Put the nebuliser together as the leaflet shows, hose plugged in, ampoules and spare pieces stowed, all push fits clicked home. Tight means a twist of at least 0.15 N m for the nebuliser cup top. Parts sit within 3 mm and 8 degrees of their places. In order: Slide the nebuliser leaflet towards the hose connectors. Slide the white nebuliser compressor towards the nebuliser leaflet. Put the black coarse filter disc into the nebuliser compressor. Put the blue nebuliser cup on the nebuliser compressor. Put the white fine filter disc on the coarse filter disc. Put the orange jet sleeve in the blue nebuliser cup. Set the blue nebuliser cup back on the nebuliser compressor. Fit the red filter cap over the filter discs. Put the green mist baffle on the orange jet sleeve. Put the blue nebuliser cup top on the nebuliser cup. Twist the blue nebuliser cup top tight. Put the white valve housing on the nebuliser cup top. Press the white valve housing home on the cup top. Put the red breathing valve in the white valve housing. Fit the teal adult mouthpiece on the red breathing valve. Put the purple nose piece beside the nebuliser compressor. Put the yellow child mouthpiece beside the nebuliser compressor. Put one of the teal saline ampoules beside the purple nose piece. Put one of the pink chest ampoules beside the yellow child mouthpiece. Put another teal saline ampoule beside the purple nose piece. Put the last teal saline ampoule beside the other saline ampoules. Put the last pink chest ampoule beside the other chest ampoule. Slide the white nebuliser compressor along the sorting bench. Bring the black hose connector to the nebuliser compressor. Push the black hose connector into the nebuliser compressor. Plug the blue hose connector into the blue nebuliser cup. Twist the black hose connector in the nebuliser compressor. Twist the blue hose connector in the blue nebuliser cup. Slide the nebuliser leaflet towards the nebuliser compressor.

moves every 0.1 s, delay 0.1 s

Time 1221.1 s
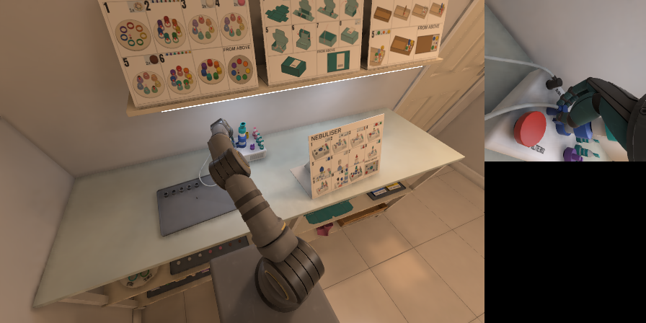C549 R485658423533594504487500599009t508527604i520547605m505550605e491588323 E481549

Rt510529487i497488495m497486493
R500500500
Rt511529487
hold
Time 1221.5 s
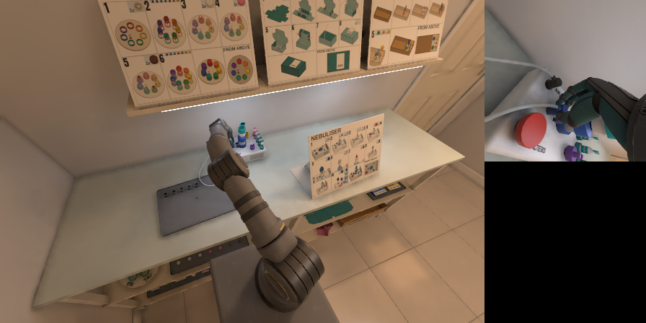C549 R485658423534594503491500600008t508528604i521547605m505550605e490589323 E481549

hold
hold
R500500500500506500500t511528487i495486494m500488494
R500501501500512500500
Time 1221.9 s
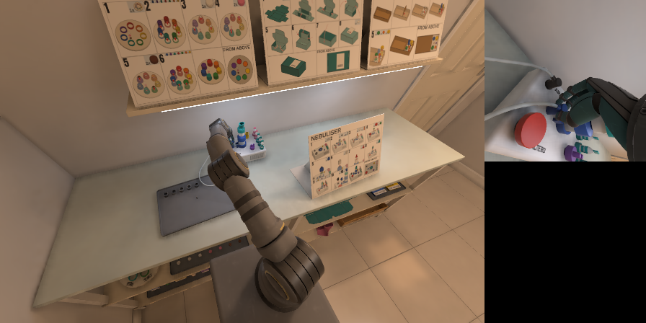C549 R485658423534594503491500600007t510528604i522548605m504549604e490589323 E481549

R500501501500516500500
R501501501500516500500
R501501500500512500500
R501501500
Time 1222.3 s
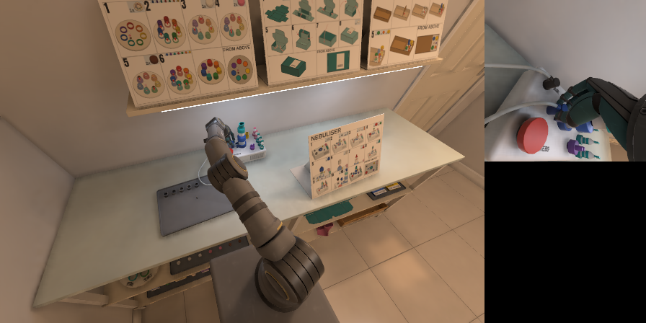C549 R485658424533594498506500600008t510528604i520549605m503548604e489594324 E481549

hold
Rt511528486i496484492
hold
hold
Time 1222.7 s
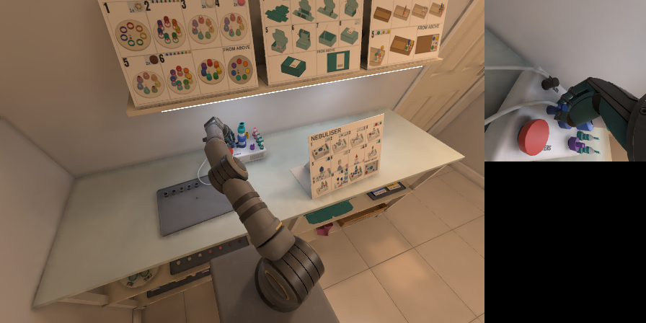C549 R485658424533594497510500599009t511528604i517550606m503548604e489596325 E481549

hold
Rt504527487m502491495
hold
Rt500526488i503480492
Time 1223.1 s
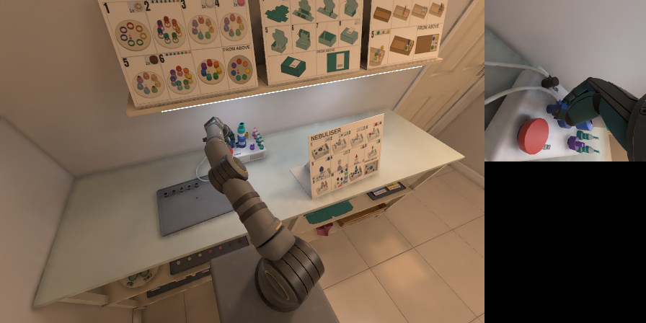C549 R485658424533594496511500599007t518529604i513552605m503546604e489596325 E481549

Rt498526488
R499501500500498500500t497524490i504483494m500493497
R499501500500493500500t496522491m500494497
R499502500500488500500t495521491i502484494m500495497
R499502500500485500500t496520492i497483494
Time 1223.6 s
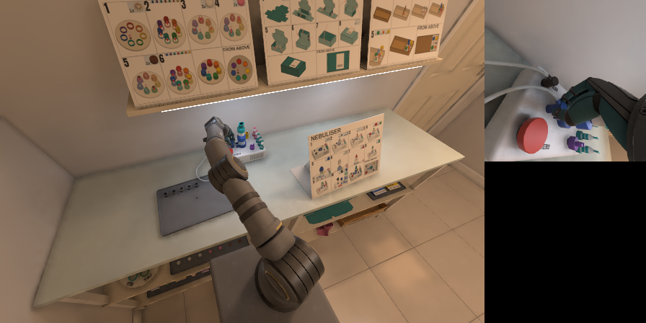C549 R485657424534594497509500600008t517528604i520552606m504546604e489595325 E481549

R500502499500486500500t496519492i496484494
Rt496518493m501495497
hold
hold
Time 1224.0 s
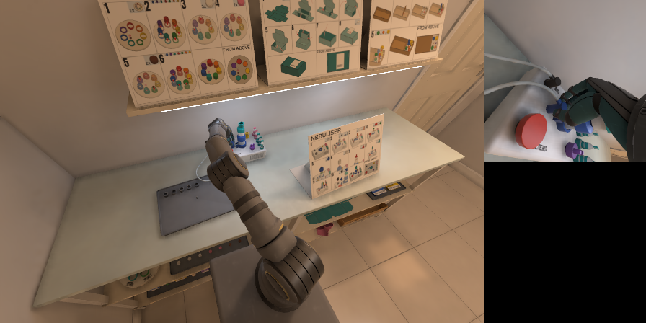C549 R485657423534594502495500600008t516529604i520552606m504547604e489590323 E481549

R500502501500499500500t495517493i497484494m500495498
hold
Ri497485494
hold
